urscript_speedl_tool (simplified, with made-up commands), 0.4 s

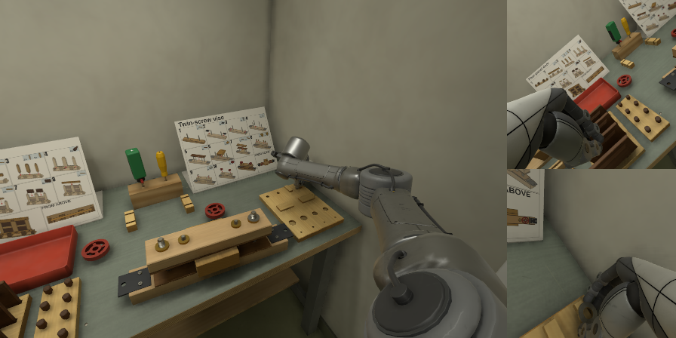R 193 585 841, 0 100 0, 57 0 82, 28, tips 15 28 134, 25 72 135, 7 71 135, -11 44 65. L -517 369 152, 0 100 0, 34 0 -94, 0, tips 18 -45 134, 26 -55 135, 6 -53 135, -11 -45 65. Base. Head -40 31. Camera 1422, 0 52 85, 100 0 0

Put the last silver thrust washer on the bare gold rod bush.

right: speedl(in_tool([0.000, -0.003, -0.116, 0.00, 0.00, 0.00]), a=5)
right: rq_move(223)
right: set_thumb([0.000, 0.000, 0.000])
right: set_index([0.000, 0.000, 0.000])
right: set_middle([0.000, 0.000, 0.000])
right: set_ring([0.000, 0.000, 0.000])
left: speedl(in_tool([0.000, 0.000, 0.000, 0.00, 0.00, 0.00]), a=5)
left: rq_move(255)
left: set_thumb([0.000, 0.000, 0.000])
left: set_index([0.000, 0.000, 0.000])
left: set_middle([0.000, 0.000, 0.000])
left: set_ring([0.000, 0.000, 0.000])
set_base([0.000, 0.000, 0.000])
set_head([0.00, 0.00])
